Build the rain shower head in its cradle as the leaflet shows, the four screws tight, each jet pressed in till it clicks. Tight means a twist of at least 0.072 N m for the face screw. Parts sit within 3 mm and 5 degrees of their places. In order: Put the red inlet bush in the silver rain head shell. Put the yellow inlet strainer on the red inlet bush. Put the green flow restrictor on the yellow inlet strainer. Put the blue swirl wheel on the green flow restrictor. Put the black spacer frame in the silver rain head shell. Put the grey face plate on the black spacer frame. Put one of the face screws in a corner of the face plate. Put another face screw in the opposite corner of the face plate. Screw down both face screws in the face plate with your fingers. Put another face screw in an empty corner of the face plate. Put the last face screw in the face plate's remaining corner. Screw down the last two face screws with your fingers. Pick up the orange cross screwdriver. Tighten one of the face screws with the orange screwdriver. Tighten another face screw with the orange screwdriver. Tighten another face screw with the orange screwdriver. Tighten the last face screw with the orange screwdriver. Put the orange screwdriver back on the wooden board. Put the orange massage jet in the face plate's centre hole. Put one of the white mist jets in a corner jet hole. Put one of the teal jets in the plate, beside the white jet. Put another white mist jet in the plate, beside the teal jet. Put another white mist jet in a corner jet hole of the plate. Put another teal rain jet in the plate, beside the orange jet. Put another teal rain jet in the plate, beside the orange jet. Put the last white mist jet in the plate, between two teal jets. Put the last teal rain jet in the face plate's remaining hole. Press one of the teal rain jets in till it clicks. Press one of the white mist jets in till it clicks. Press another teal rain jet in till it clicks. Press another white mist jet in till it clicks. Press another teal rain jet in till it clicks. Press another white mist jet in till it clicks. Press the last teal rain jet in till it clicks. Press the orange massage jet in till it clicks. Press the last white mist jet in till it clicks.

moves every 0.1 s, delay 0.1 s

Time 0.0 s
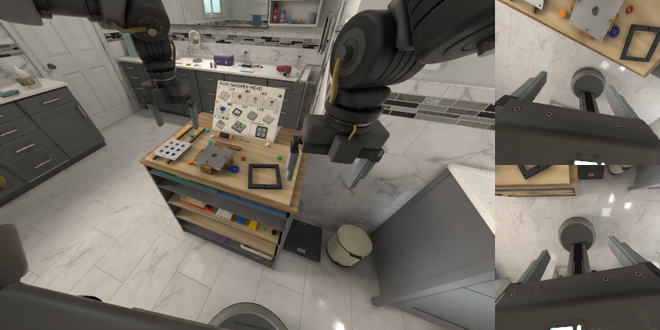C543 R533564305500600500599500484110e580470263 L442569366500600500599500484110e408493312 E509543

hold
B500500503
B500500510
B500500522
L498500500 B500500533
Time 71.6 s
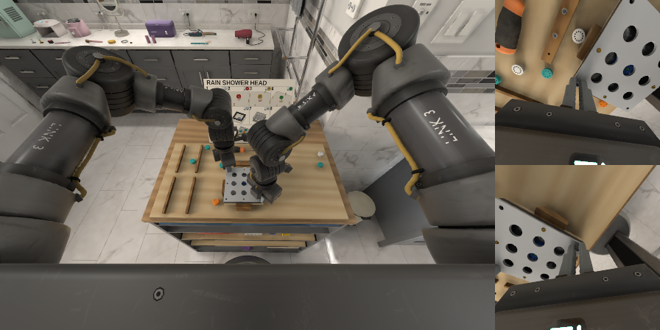C554 R509643313500600501560500420008e551531329 L477643346500600500519500402008e426543331 E500554

R500500499500561501500e506506502 L499500500501560500500e507486499
R500500499500561500500 L499500500501560500500
R500500500499561500500 L499500500500560501500
R500500500499561500500e507507502 L499500500500560501500
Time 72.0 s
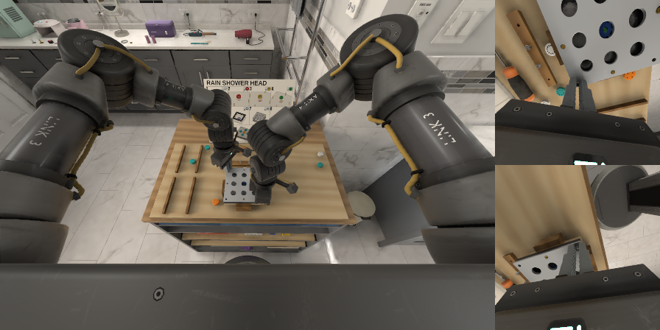C554 R509643313500600501477501403008e553534329 L477643346501600500438501421008e428538331 E500554

R500500500500562500500 L499500500501560500500e505494499
R500500500500562500500 L500500500501560500500
R500500500500561500500 L500500500500560500500e500500500
R500500500500561500500 L500500500500560500500e499502500
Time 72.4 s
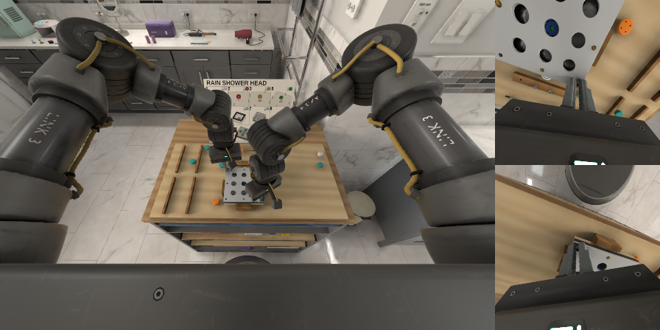C554 R509643313500600500411500455008e555537330 L477643346500600500400500495008e431534330 E500554

R500500500500561500500e503505501 L500500500500560500500e498502500
R500500500500562500500 L500500500500560500500e500500500
R500500500500561500500 L500500500500559500500e500499500
R500500500500561500500 L500500500500559500500e499501500
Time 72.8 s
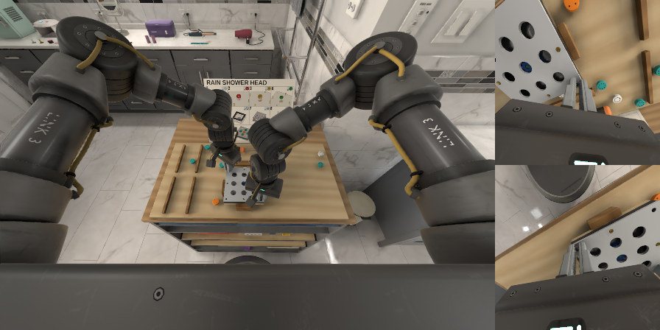C554 R509643313500600500408500539008e557539331 L477643346500600500430500572008e431535330 E500554

R500500500500562500500 L500500500501560500500
R500500500500562500500 L500500500500561500500e499500500
R500500500500561500500 L500500500500560500500
R500500500500561500500 L500500500500560500500e499503501
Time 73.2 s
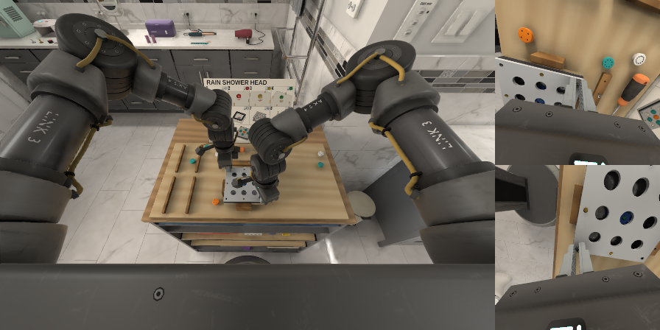C554 R509642313500600500470500596008e559542331 L477643346500600500508500600008e431534330 E500554

R500500500500562500500 L500500500500560500500
R500500500500562500500e501506500 L500500500500560500500
R500500500500558500500 L500500500500556500500
R500500500500537500500 L500500500500536500500
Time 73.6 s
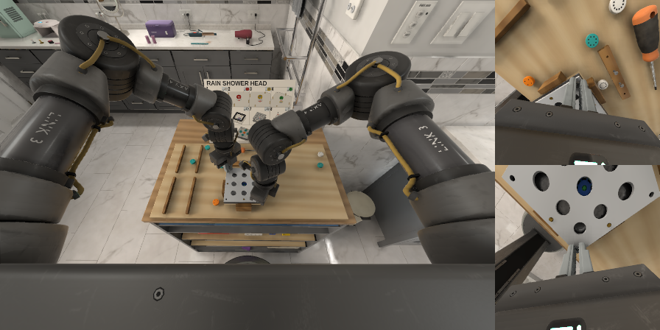C554 R509643313500600500554500584008e560546331 L477643346500600500580500560008e432533330 E500554

L500500500500515500500
hold
R500500500500500500500
hold
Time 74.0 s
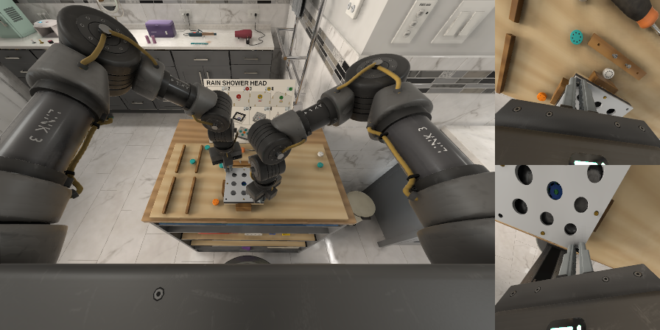C554 R509643313500600500579500562008e560547331 L477643346500600500595500531008e433531329 E500554

hold
R500500500500491500507 L500500500500491500507
R500500500500479500500 L500499500500480500500
R500500500500462500500e499494500 L500499500500463500500
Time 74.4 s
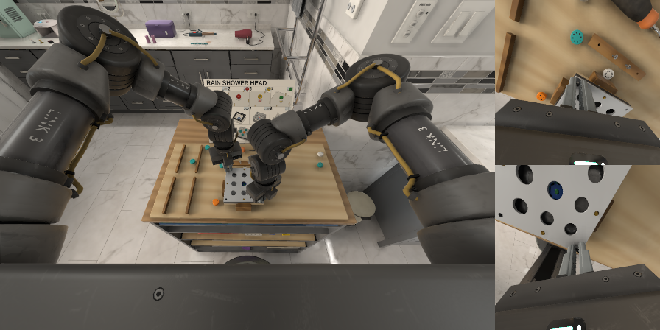C554 R509643313500600500576500565008e560547331 L477643346500600500594500535008e433531330 E500554

R500500500500449500500 L500499500500449500500
R500499499500441500500e495490499 L500500500500442500500
R500499499500438500500 L500500500500440500500
R500500500500439500500 L500500500500440500500
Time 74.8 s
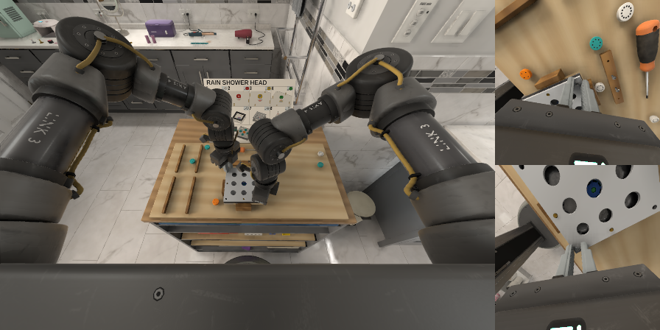C554 R509643313500600500520500598015e559544331 L477643346500600500553500585015e430535330 E500554

R500500500500439500500 L500500499500439500500
R500500500500439500500e495492499 L500500500500440500500
R500500500500439500500 L500500500500440500500
R500500500500439500500 L500500500500440500500
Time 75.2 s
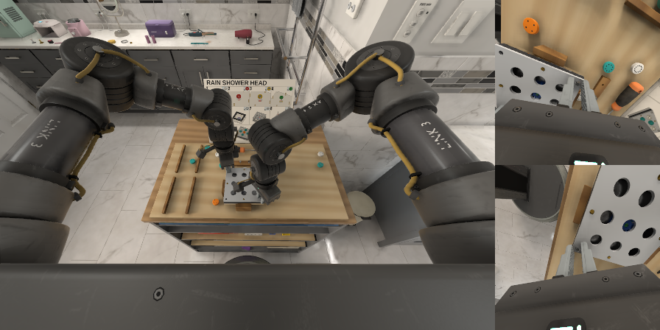C554 R509643313500600500438500579015e558542331 L476643346500600500471500596015e426542331 E500554

R500500500500438500500e496492499 L500500499500440500500
R500499500500439500500 L500500500500440500500
R500499500500439500500 L501500500500440500500e497510500
R500500499500439500500 L500500500500440500500e499503500
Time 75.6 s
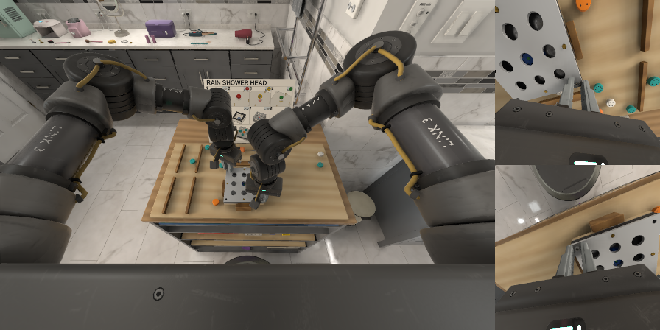C554 R509643313500600500400500504015e556538330 L476643346500600500409500542015e423547331 E500554

R500500500500438500500 L500499500500440500500e500499500
R500500500500438500500 L500500500500439500500e501496500
R500500500500438500500 L501500499500439500500
R500500499500439500500 L500500499500440500500e500500500
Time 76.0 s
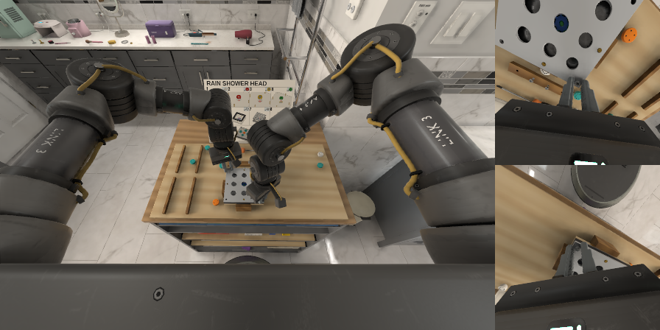C554 R509643313501600500432500426015e554536330 L476643346501600500409501459015e423548331 E500554

R500500500500439500500 L500499500500440500500e501498500
R500500500500439500500 L500500500500440500500e501500500
R500500500500439500500 L500500500499440500500e501500500
R500500500500439500500 L500500500499440500500
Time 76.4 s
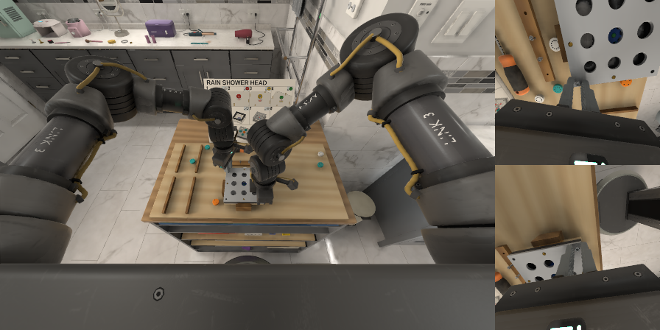C554 R509643313500600501513500401015e552533329 L477643346500600501471501404015e423548331 E500554

R500499500500439500500e495491498 L500499500500439500500e501498500
R500500500500439500500 L500500499500440500500e500500500
R500500500500439500500 L500500500500440500500e501498500
R500500500500438500500 L500500500500440500500e500501500
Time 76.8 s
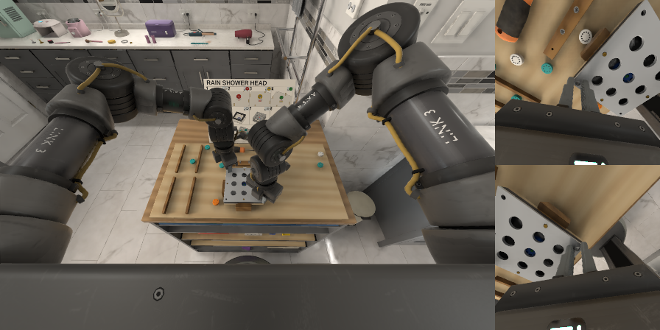C554 R509643313500600501584500445015e550530328 L477643346500600500553500415015e423548331 E500554

R500499500500442500500 L500500500500443500500
R500500499500462500500 L500500499500463500500
L500500500500485500500
hold
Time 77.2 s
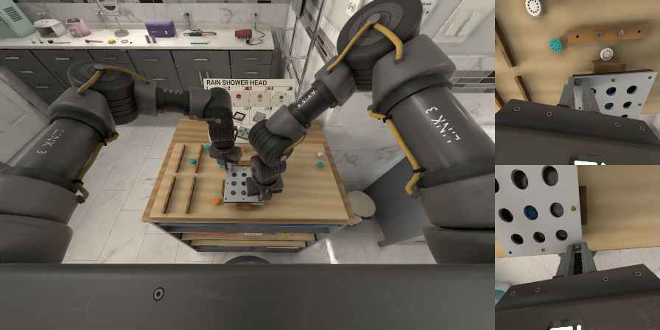C554 R509643313499600501599501517015e549528328 L476643346500600500596500473015e423550331 E500554

hold
hold
R500500500500509499492 L500500500500509500492e502494500
R500500500500520499500 L500500500500520500500
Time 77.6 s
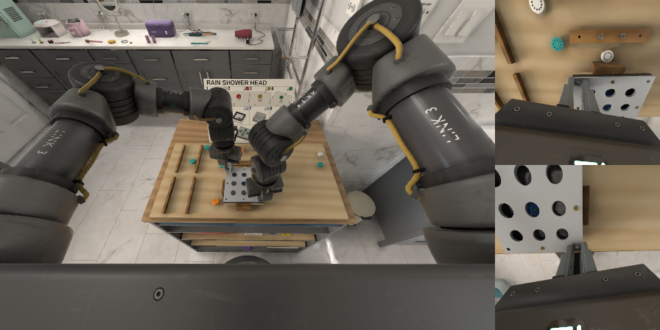C554 R509643313499600501598500518015e549528328 L477643346500600500597500474015e423550331 E500554

R500500500500537500500 L500499500500537500500
R500500500500552501500e505504501 L500500499500551500500
R500500500500559500500 L500500499500558500500
R500500500500561500500 L500500499500560500497e504485500
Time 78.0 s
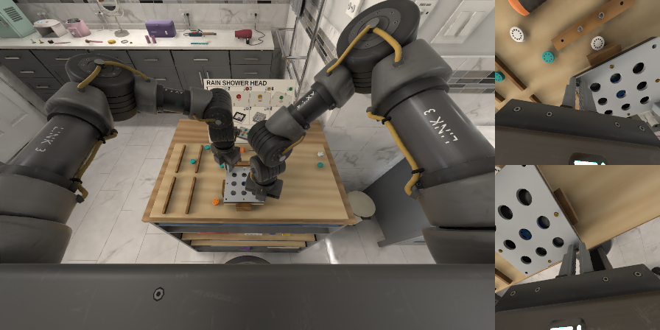C554 R509643313500600501592500461008e549529328 L477643346500600500567500426008e424547331 E500554

R500500500500561500497 L500500500500560500500
R501500500500561500500 L500500500500561500500
R501500500500561500500e506507501 L500500500500560500500e507486499
R501500500500561500500 L500500500500560500500
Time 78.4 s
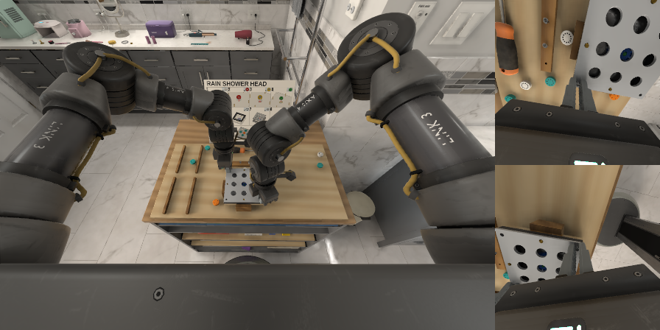C554 R509644313501600500530500405008e552533329 L477644346501600500488500401008e426543331 E500554

R501500500501561500500 L500500500501560500500
R501500500500562500500e504506501 L500500500501560500500e509486498
R501500500500561500500 L500500500501560500500e508488498
R501500500500561500500 L500500500500561500500e504494499
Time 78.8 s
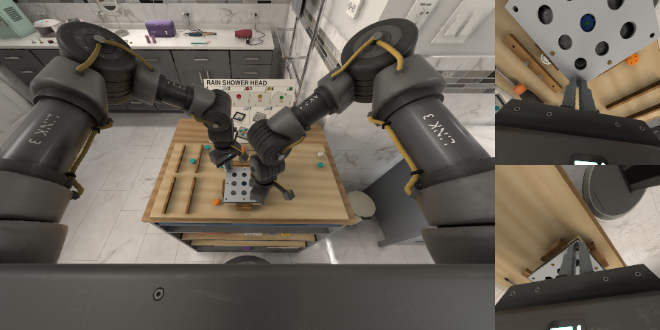C554 R509643313500600500446500416008e554535330 L477643346501600500417501444008e429536330 E500554

R501500500500561499500 L500500500500560500500e501499500
R501500500500561499500 L500500500501559500500e500499500
R501500499500561500500 L500500500501559500500e499501500
R501500499500561500500 L500500500500560500500e500500500
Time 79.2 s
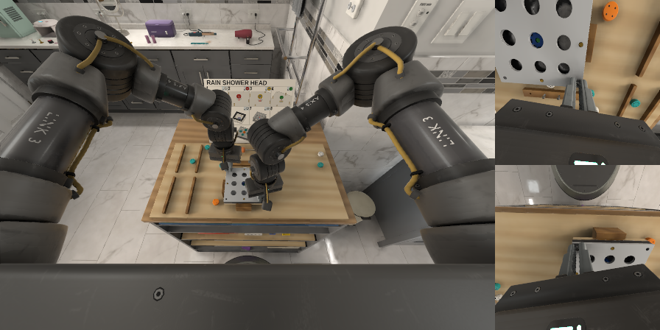C554 R509643313501600499401500486008e556537330 L477643346501600500403501525008e431534330 E500554

R501500499500560500500 L500500500500560500500e499501500
R501500499500561499500 L500500500500560500500e501499500
R500500499500561499500 L500500500501560500500e499504501
R500500499500561500500 L500500500501560500500
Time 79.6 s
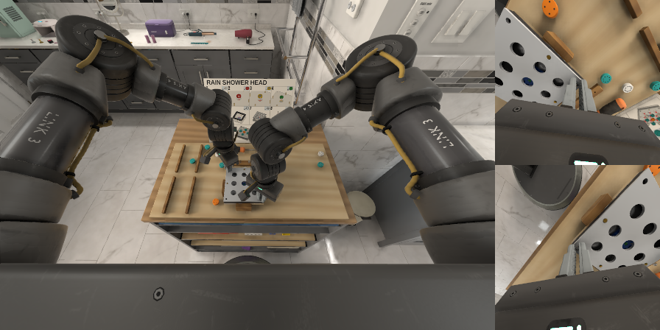C554 R510643313500600499425501567008e558540331 L477643346500600500455501589008e431534330 E500554

R500500499500561500500 L500500500500560500500e500501500
R500500499500562500500 L500500500500561500500e501501500
R500500499500561500500 L500500500500560500500e499502500
R500500499500561500500 L500500500500560500500
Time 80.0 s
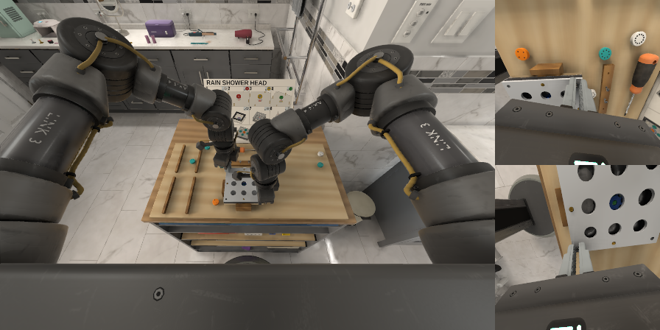C554 R509643313500600500503500600008e559544331 L476643346500600500538500592008e430535330 E500554

R500500500500561500500 L500500500500560500500
R500500500500557500500e501506500 L500500500500556500500
R500500500500537500500 L500500500500536500500
hold
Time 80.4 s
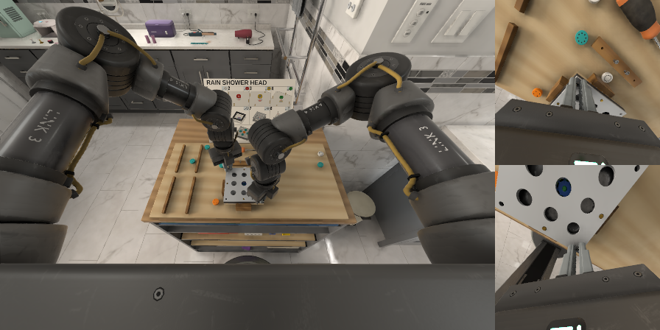C554 R509643313500600500574500567008e560547331 L476643346500600500593500537008e433532330 E500554

L500500499500502500500
hold
R500500500500500500500
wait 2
R500500500500491500507 L500500499500491500507
R500500500500480500500 L500499499500480500500
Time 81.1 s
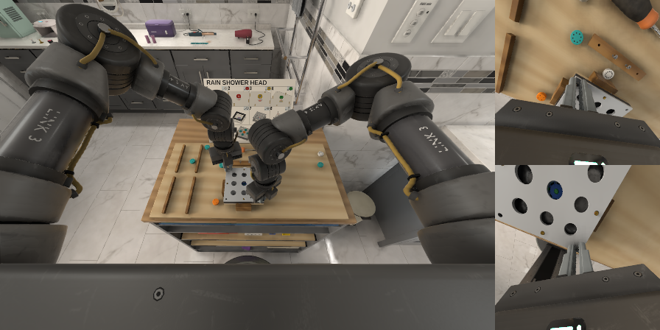C554 R509643313500600500578500562008e560547331 L476643346500600500595500532008e433531329 E500554

R500499500500463500500 L500499499500463500500
R500500500500448500500e498492500 L500499500500449500500
R500500500500440500500 L500500501500442500500
R499500500500439500500 L500500500500441500500
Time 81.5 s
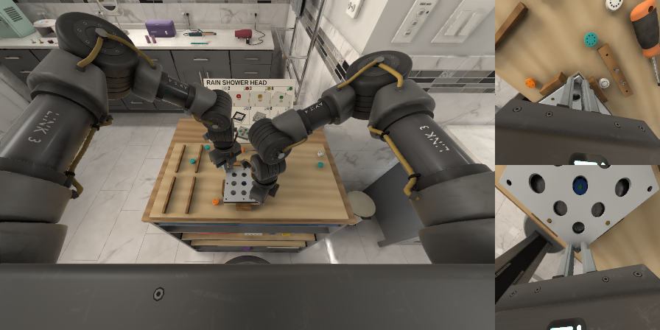C554 R509643313500600500540500592015e560545331 L476643346500600500570500572015e431534330 E500554

R500500499500439500500 L500500500500439500500
R500499500500439500500e495490499 L500500500500440500500
R500500500500439500500 L500500500500440500500
R500500500500439500500 L500500500500440500500
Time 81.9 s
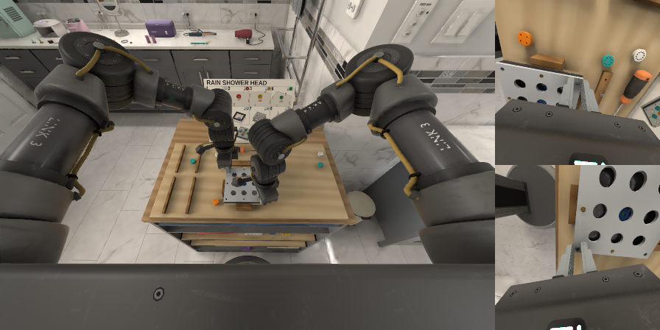C554 R509643313500600500456500590015e559543331 L477643346500600500492500600015e427540331 E500554

R500500499499439500500 L500500500500440500500e493511501
R500500500499438500500 L501500500500440500500
R500500500500438500500e495491499 L501500500500440500500
R500500500500438500500 L500500499500440500500
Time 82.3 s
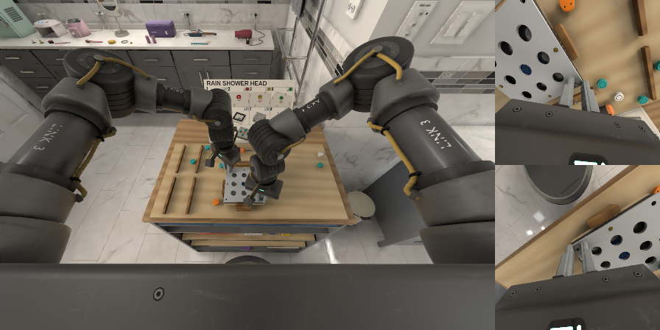C554 R509644313501600499403501525015e557541331 L477643346500600500420500560015e425546331 E500554

R500500500500439500500 L499500500500440500500e497505500
R500500500500439500500 L500500500500440500500e499499501
R500500500500439500500 L501500500500440500500
R501500500500439500500e495491498 L501500499500440500500e501500500
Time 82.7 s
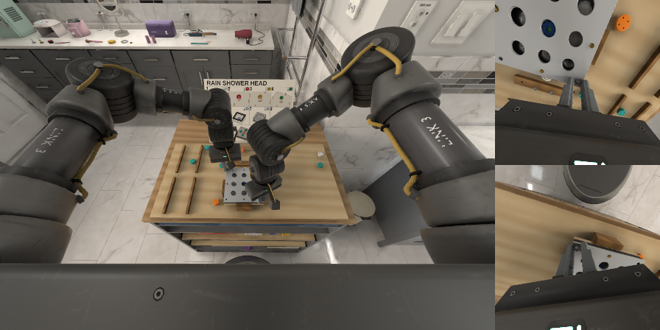C554 R509643313501600500418501442015e555537330 L477643346501600500402501479015e423549331 E500554

R500500500499439500500 L500500500500440500500
R500500500499439500500e498497499 L499499500500440500500e502496500
R500500499500439500500e497493499 L500500500499440500500
R500500499500439501500 L500500500500440500500e501499500
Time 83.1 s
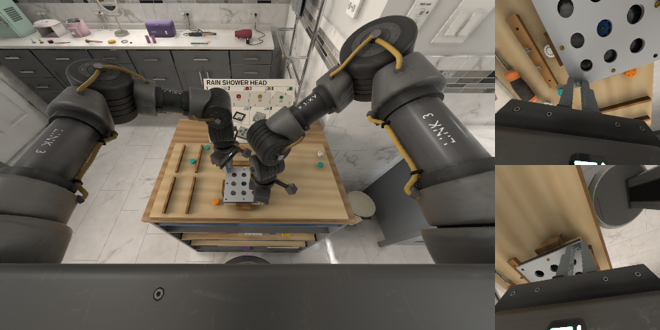C554 R509643313501600500492500400015e553534329 L477643346500600501452501413015e423549331 E500554

R500500500500439500500 L500500499500440500500e500500500
R500500500500439500500 L500499500500441500500e502495500
R500500500500439500500 L500500500499441500500e502497500
R500500500499439500500 L500499500500440500500
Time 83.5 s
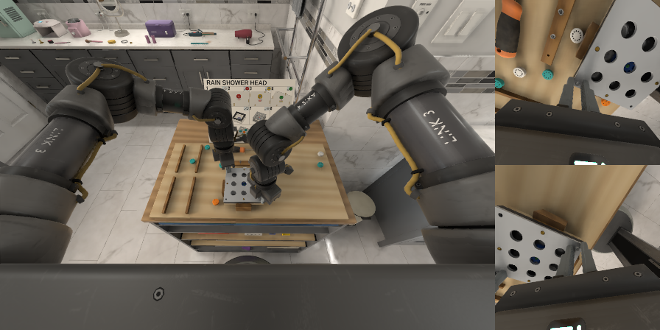C554 R509643313500600501570500429015e551531329 L476643346500600500533500406015e423548331 E500554

R500500500500440500500e495492497 L500501499500440500500e499504501
R500500500500443500500 L500500500500443500500e500501500
R500500500500463500500 L500500500500464500500
R500500500500485500500 L501499500500486500500
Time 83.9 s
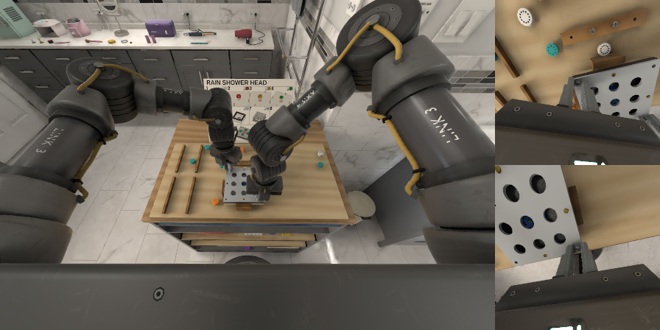C554 R509643313500600501600500506015e548528327 L476643346500600500593500462015e423549331 E500554

L500500500
hold
hold
R500500500500509500492 L500500500500509500492
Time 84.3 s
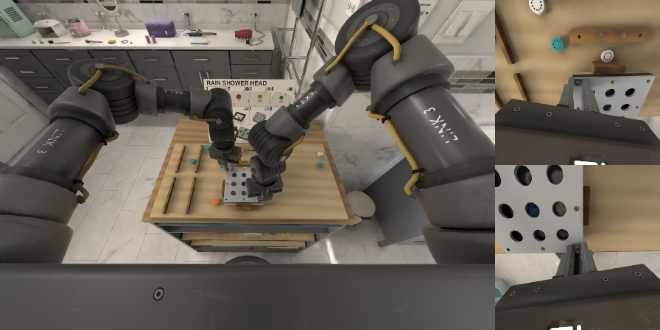C554 R509643313500600500598500520015e548528327 L477643346500600500597500474015e423549331 E500554

R500500500500521500500 L500500500500520500500
R501500500500538500500 L500500500500537500500
R500500500500552500500 L500500500500551500500e503487500
R500500500500559500500 L500500500500558500500
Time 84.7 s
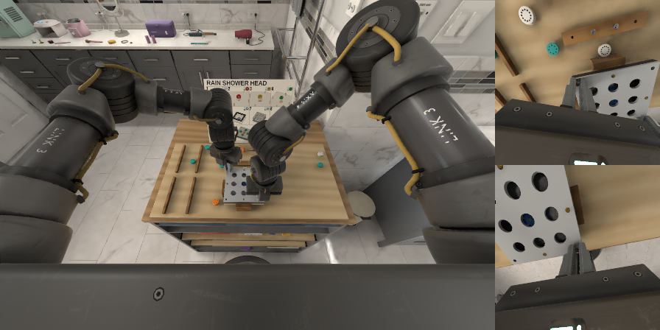C554 R509643313500600501600500491008e549529328 L477643346500600500586500449008e424548331 E500554

R500500500500561500497e502505501 L500500500500560500497
R500500500500561500500 L500500500500560500500
R500500500500561500500 L500500500500560500500e507485499
R500500500500562500500 L500500500501560500500
